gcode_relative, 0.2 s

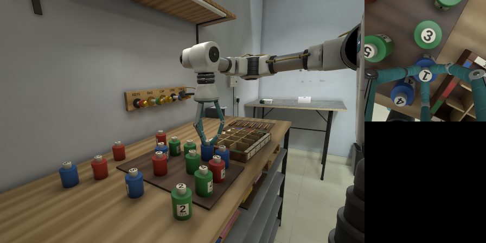R 449 93 81, 0 0 -100, 0 -100 0, 17, tips 0 -14 199, 13 7 199, -14 8 200. Base. Camera 104 604 303, 65 -72 -23, -75 -66 -5

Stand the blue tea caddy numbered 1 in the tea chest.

G91 G1 X0.3 Y-0.3 Z16.0 A0.0 B0.0 C0.0 S2.2
